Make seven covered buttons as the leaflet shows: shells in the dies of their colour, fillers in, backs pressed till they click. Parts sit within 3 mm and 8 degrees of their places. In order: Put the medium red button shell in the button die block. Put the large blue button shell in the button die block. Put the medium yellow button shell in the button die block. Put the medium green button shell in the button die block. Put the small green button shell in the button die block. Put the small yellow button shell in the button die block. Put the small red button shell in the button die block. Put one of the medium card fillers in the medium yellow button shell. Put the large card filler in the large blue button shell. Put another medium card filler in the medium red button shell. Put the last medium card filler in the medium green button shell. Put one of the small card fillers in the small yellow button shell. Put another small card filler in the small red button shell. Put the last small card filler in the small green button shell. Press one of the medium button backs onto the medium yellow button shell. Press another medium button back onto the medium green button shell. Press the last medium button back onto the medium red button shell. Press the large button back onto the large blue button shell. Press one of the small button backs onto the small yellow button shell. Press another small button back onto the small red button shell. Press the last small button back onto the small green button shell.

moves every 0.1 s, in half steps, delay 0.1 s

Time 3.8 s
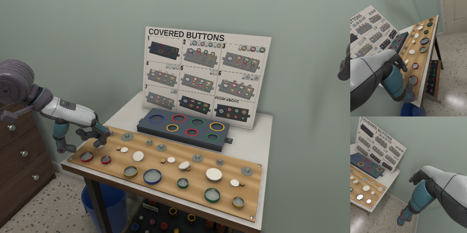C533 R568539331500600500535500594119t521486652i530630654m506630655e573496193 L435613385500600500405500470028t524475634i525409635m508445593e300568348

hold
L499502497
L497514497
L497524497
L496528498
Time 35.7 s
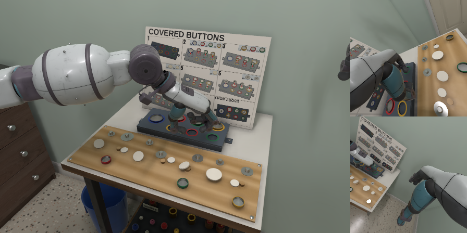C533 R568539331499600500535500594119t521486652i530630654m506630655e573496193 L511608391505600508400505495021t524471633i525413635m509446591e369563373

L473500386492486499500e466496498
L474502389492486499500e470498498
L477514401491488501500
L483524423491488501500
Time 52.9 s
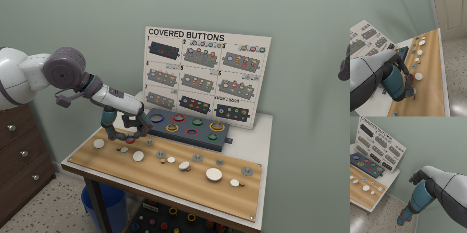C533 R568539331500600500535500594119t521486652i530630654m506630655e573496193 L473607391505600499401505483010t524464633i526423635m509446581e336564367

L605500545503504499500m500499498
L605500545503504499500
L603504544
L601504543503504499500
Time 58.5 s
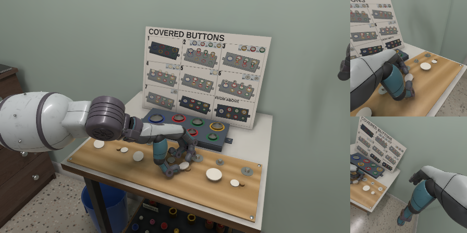C533 R568539331500600500535500594119t521486652i530630654m506630655e573496193 L505620373540589476430513430013t525467634i526421636m509445593e348583367

Lt500500499i500501499
Lt500498499i500503498m500500497
Lm500501496
Lt500496499i501504499
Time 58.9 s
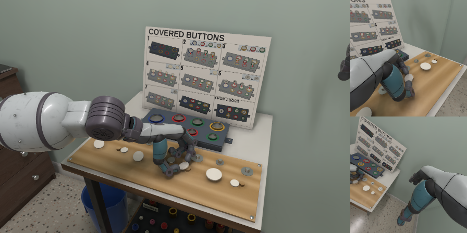C533 R568539331500600500535500594119t521486652i530630654m506630655e573496193 L505620373540589476429513430012t524466634i526421635m509446590e348583367

L497490503503508503500m500500496
L492476508508518506500i501505498m500500496
L491456520514526508500m500500496
L496448531516532509500m500500496
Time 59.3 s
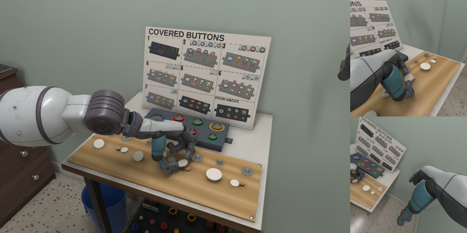C533 R568539331500600500535500594119t521486652i530630654m506630655e573496193 L503615375534591477422514439012t524466634i526422636m509446585e348577368

L520452550515534511500e539440517
L545470567515534511500m500499497e571456517
L564486575515534511500e596476515
L570496576517536512500e607490509
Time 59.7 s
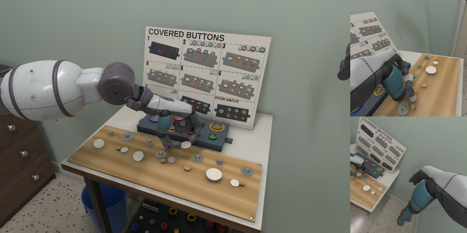C533 R568539331500600500535500594119t521486652i530630654m506630655e573496193 L510608388522595480409513461012t524466634i526422636m509445581e361568372

L571498574518536510500e613492505
L572498572518534510500
L569500573518534510500
L570500571518534510500
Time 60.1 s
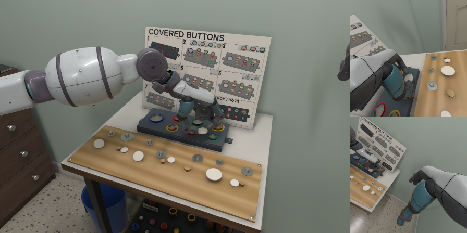C533 R568539331500600500535500594119t521486652i530630654m506630655e573496193 L524608403511598486401509486012t524466634i526422636m509445581e386567372

L562506563519534510500
L552512551519532510500
L533516534517526507500
L518518519513520506500
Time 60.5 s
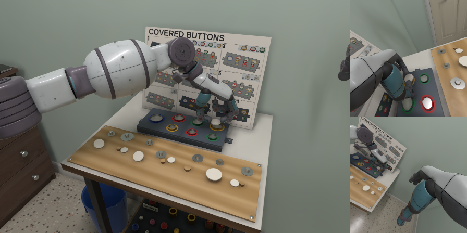C533 R569539331500600500535500594119t521486652i530630654m506630655e573496193 L534610413503600495401503510012t524466634i526422636m509445581e410565366

L505516509
L501510503
L499506502502500501500
hold
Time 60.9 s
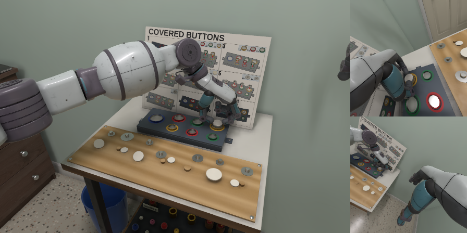C533 R568539331500600500535500594119t521486652i530630654m506630655e573496193 L535613415501600499401501514012t524466634i526422636m509445581e413566365

hold
hold
hold
L502502501
L502506501
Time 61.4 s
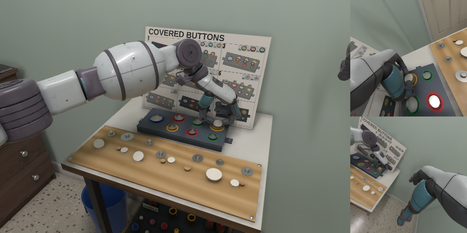C533 R568539331500600500535500594119t521486652i530630654m506630655e573496193 L535613415501600499401501514012t524466634i526422636m509445581e414566365

L502508501
L500508500
L500506500
L500504500e500494500
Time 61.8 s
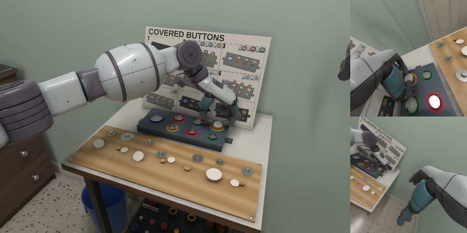C533 R568539331500600500535500594119t521486652i530630654m506630655e573496193 L535614415501600499401501514012t524466634i526422636m509445581e414567365

hold
L500502500
L500504500
hold
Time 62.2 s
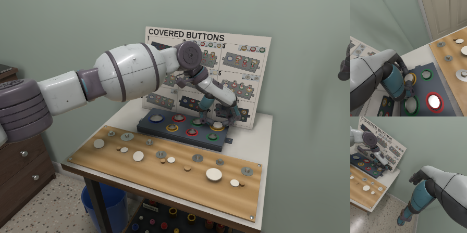C533 R568539331500600500535500594119t521486652i530630654m506630655e573496193 L535615415501600499401501514012t524466634i526422636m509445581e414566365

Lt500498499i500504499
L500502500500498500500t500499500i500501500
L500500500500494500500t500501500i500499500
L498488499500492500500
L498474495500490500500t500502500i500498500
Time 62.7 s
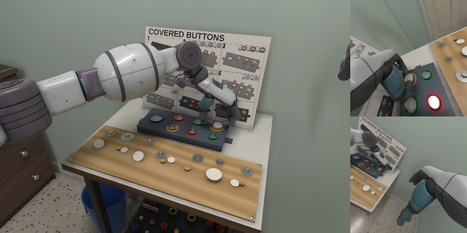C533 R568539331500600500535500594119t521486652i530630654m506630655e573496193 L535614415501600499401501512013t524467634i526421636m509445581e413565365

L493466471500488500500t500503500i499495500m500501504
L487472440500486500500t500506500i499492500m500500507
L479484411500484500500t500506500i499492500m500500508e420486525
L477492397500484500500t500503499m500500507e419480522
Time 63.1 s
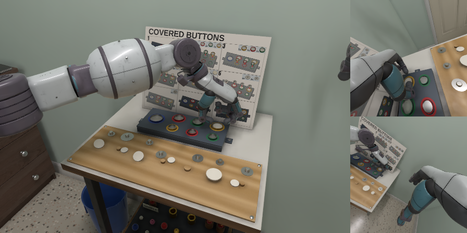C533 R568539331499600500535500594119t521486652i530630654m506630655e573496193 L533609407501600499400501503021t524471634i525415636m509446586e401563369

L475498389500486500500e426480516
L476500388498486499500m499500503e441482512
L477498390498484499500e451480507
L477502392497484501500m500500501e461482505
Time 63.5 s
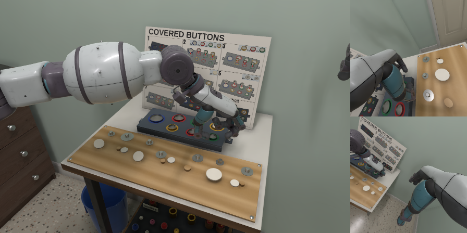C533 R568539331499600500535500594119t521486652i530630654m506630655e573496193 L528608385501600500400501492024t524473633i525411636m508446592e388558372

L479514406497486501500e472490503
L484526426497486501500i500500499
L493530456497488501500
L498528480499490502500
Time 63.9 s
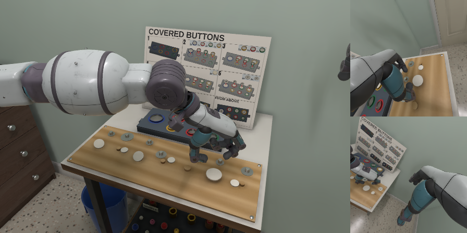C533 R568539331499600500535500594119t521486652i530630654m506630655e573496193 L525612367501600500402501481024t524473633i525411635m509446593e384558372

L500520496
L498512499
L500506500
hold
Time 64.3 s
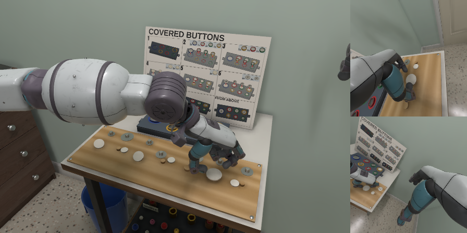C533 R568539331500600500535500594119t521486652i530630654m506630655e573496193 L524615365500600500402500478024t524473633i525411635m509446593e384559372

hold
hold
L499510502
L499518502
L499518502
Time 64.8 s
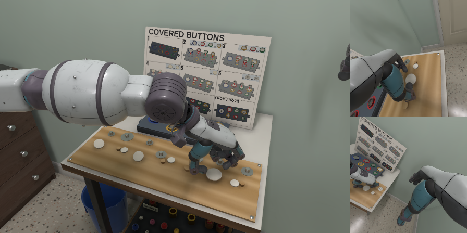C533 R568539331500600500535500594119t521486652i530630654m506630655e573496193 L524617365500600500402500478024t524473633i525411635m509446593e384560372

L500512500
hold
hold
L500500500
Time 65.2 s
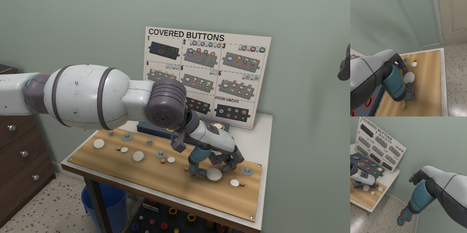C533 R568539331500600500535500594119t521486652i530630654m506630655e573496193 L524619365500600500402500478024t524473633i525411635m509446593e384561372

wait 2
Lt500496500i500503500
Lt500495500i501505500
hold
Lt500497500i501504500
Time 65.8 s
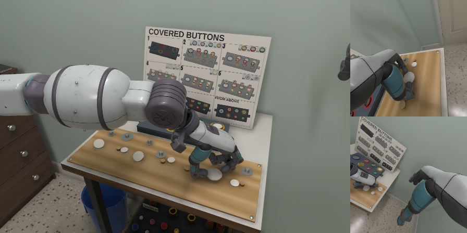C533 R568539331500600500535500594119t521486652i530630654m506630655e573496193 L524619366500600500402500478019t524470633i526415635m509446593e384561372

Lt500501500i500501500
Lt500499499i500503499m500500497
Lm500501496
Lt500496499i500504499
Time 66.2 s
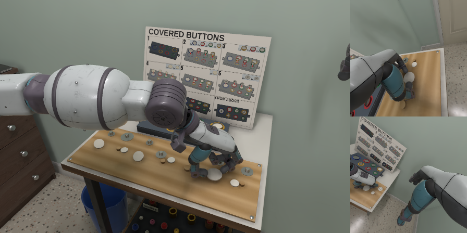C533 R568539331500600500535500594119t521486652i530630654m506630655e573496193 L524619366500600500402500478019t524470633i525416635m509446590e384561372

Lm500500496
Lm500500496
Lm500500496
L500494500m500500496
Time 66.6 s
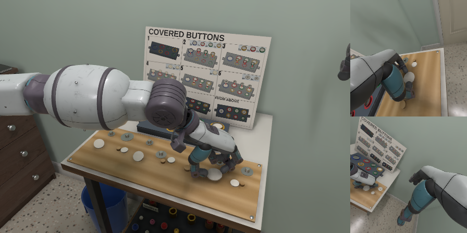C533 R568539331500600500535500594119t521486652i530630654m506630655e573496193 L524619365500600500402500478018t524470634i525415635m509446586e384561372

L500480500500502500500e497484501
L494462508m500499497e493476501
L483446523500504500500e480472502
L468450549498504499500e466480503
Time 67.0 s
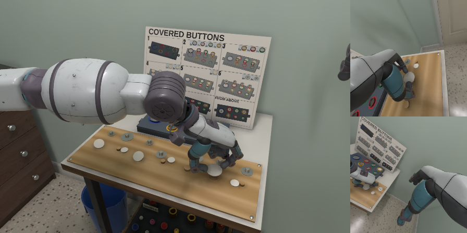C533 R568539331499600500535500594119t521486652i530630654m506630655e573496193 L523612367500600500402500480019t524470634i525415635m509445582e383557372

L452470577498504499500e451492503
L440492594500504500500e445506502
L436500599500504500500e441512501
L435500596500504500500e448512500
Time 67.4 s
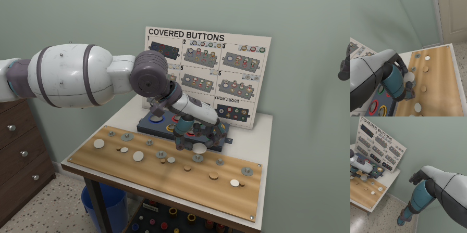C533 R568539331499600500535500594119t521486652i530630654m506630655e573496193 L512608385501600499402501483019t524470634i525415635m509445582e372557373

L437498597500504500500e457510499
L437500597500504500500e460510498
L436502599499504502500e468512497
L436502599e473512497
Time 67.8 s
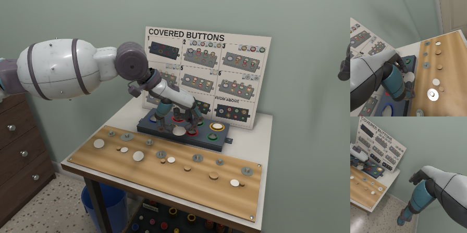C533 R568539331499600500535500594119t521486652i530630654m506630655e573496193 L499608404501600499401501486019t524470634i525415635m509445582e363560372

L436500599502504501500e479512498
L440504590502504501500e483508499
L447506579500504500500e489506500
L461516560500504500500e496512498
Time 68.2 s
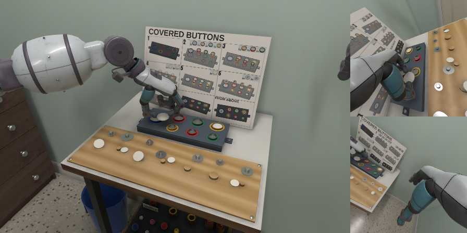C533 R568539331500600500535500594119t521486652i530630654m506630655e573496193 L486609423501600499401501488019t524470634i525415635m509445582e360562372

L477518538
L491520516
L496514505
L499508502
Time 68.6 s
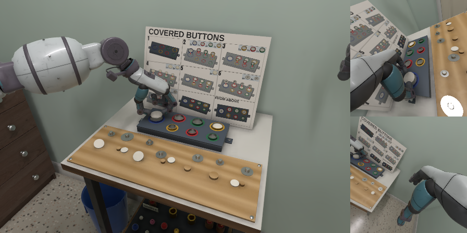C533 R568539331500600500535500594119t521486652i530630654m506630655e573496193 L483612428501600499401501490019t524470634i525415635m509445582e360564372

hold
hold
hold
L500504500
L500506500
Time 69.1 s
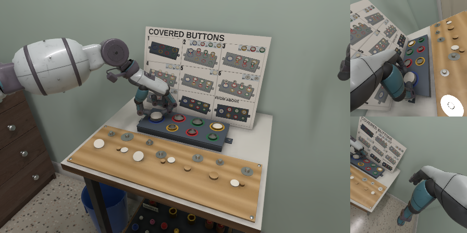C533 R568539331500600500535500594119t521486652i530630654m506630655e573496193 L483613428501600499401501490019t524470634i525415635m509445582e360564372

L500508500
L500508500
hold
L500504500
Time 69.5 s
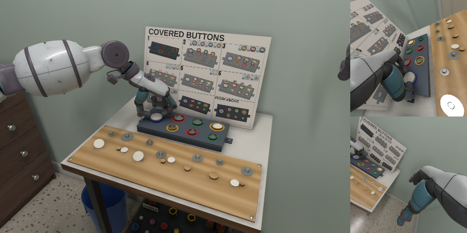C533 R568539331500600500535500594119t521486652i530630654m506630655e573496193 L483615428501600499401501490019t524470634i525415635m509445582e360565372

L500502500
hold
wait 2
L500502500500498500500t500498499i500503499
L498500499500496500500t500499500i500501500
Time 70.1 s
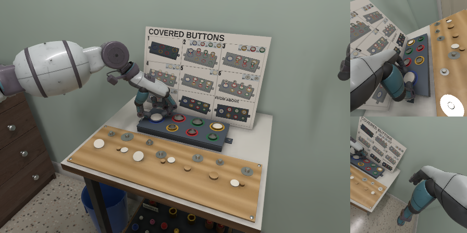C533 R568539331500600500535500594119t521486652i530630654m506630655e573496193 L483615428501600499401501489019t524470634i525415635m509445582e360565372

L498490499504496502500t500501500i500499500
L495478496509496504500
L482468481513496506500t500502500i500498500
L463468465515496506500t500504500i499496500m500500505e442468493
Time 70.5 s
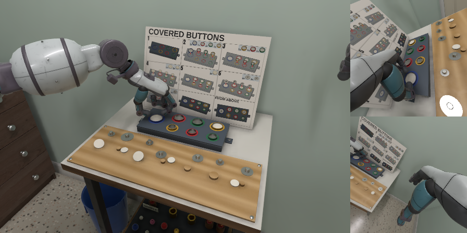C533 R568539331499600500535500594119t521486652i530630654m506630655e573496193 L482611427499600504401499486020t524471634i525414635m509445582e356562371

L441476449517496505500i499495500m500500507e419468487
L431490438517498505500m500500508e404474481
L424498435517498507500m500500506
L424500435515496506500m500500504
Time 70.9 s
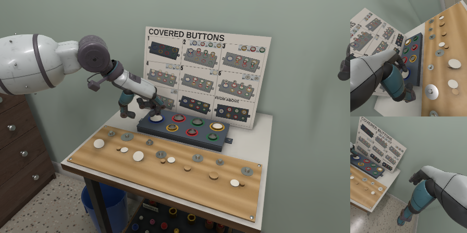C533 R568539331499600500535500594119t521486652i530630654m506630655e573496193 L468608416494598517401497484026t524474634i525410635m509446590e338557368

L426496434515496506500
L426500434517496507500m500500501e422486469
L426500434517496507500m500500501e421486466
L426504438515496506500e428492465
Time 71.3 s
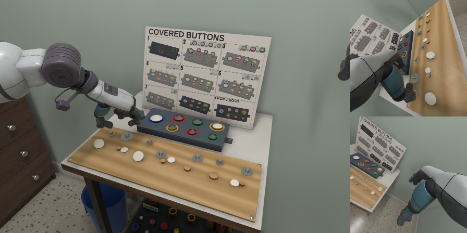C533 R568539331499600500535500594119t521486652i530630654m506630655e573496193 L453608403490595529402496480026t524474634i525409635m509446592e321554361

L434518452514498508500e437504469
L447526471515498506500e456506475
L466534488512496507500
L485526500509498504500
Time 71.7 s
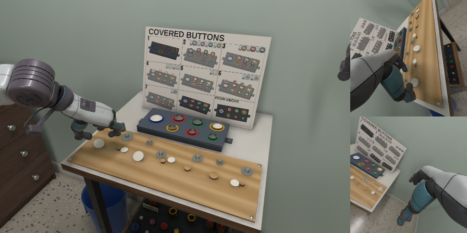C533 R568539331499600500535500594119t521486652i530630654m506630655e573496193 L441612396486591538403494477026t524474634i525409635m509446593e311556356

L496520505
L498510504502500501500
L499504502
hold
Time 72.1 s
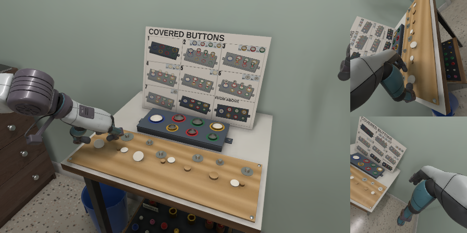C533 R568539331500600500535500594119t521486652i530630654m506630655e573496193 L441615397484590540403494477026t524474634i525409635m509446593e311557356

hold
hold
L498508506t500496500i501504500
L496516509501500503500t500494500i501505500
L496518509i501505500
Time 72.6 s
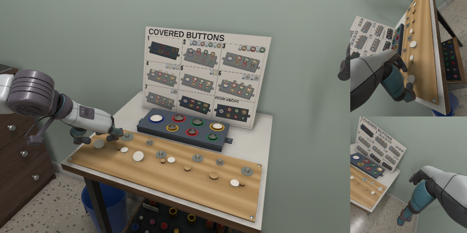C533 R568539331500600500535500594119t521486652i530630654m506630655e573496193 L440616398484590541403493477022t524471634i525413635m509446593e311558356

L498512506501500503500i500505500
L499508502502500501500i500505500
Lt500499500i501505500
L500502500t500498500i501505500
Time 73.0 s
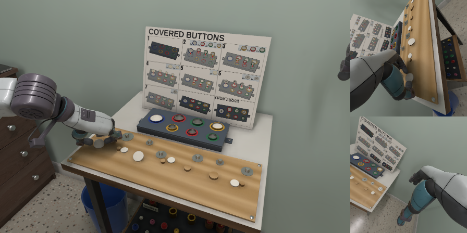C533 R568539331500600500535500594119t521486652i530630654m506630655e573496193 L440618398483589541403492477015t524468634i526419635m509446593e311559356

Lt500497500i501505500
Lt500496500i500505500
Lt500498500i500502500
Lt500499499i500502499m500500499
